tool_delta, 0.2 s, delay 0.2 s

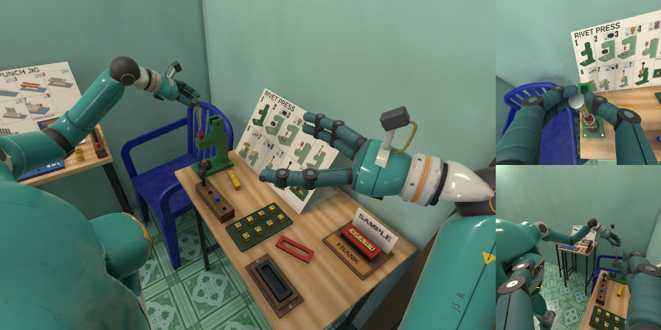R 70 217 309, -85 7 52, 51 -3 86, 126, tips 0 -75 146, 12 74 147, -12 74 147. L -170 362 783, 61 58 54, 49 26 -83, 14, tips 0 17 145, 12 -9 144, -12 -19 147. Base. Camera 670, 0 63 77, 100 0 0

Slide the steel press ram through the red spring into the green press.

R500500500 L486506511500500500486t500497499i500497501m500507498 B500500500
